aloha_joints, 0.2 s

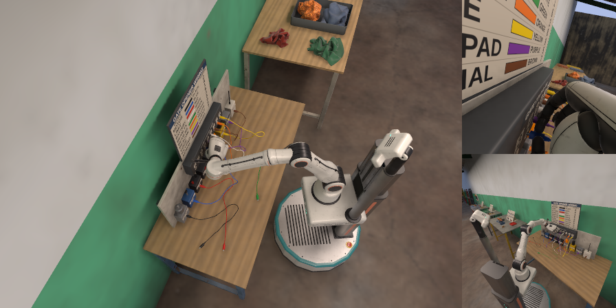R joints 0 31 77 -90 96 104, 723 -231 251, 28 -41 -87, -36 -88 30, 0, tips 24 52 155, 29 79 158, 10 64 89, -15 61 79, -31 60 72. Torso joints 466. Base. Camera 560 721 1819, 2 -50 -87, -100 5 -5
[0.005, 0.542, 1.344, -1.566, 1.672, 1.810, 0.00, 0.024, 0.052, 0.155, 0.029, 0.079, 0.158, 0.010, 0.064, 0.089, -0.015, 0.061, 0.079, -0.031, 0.060, 0.072, 0.466, 0.000, 0.000, 0.000]

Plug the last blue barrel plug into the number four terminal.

[0.006, 0.563, 1.311, -1.567, 1.672, 1.796, 0.00, 0.027, 0.067, 0.147, 0.029, 0.063, 0.148, 0.010, 0.064, 0.088, -0.015, 0.061, 0.079, -0.030, 0.059, 0.072, 0.466, 0.000, 0.000, 0.000]
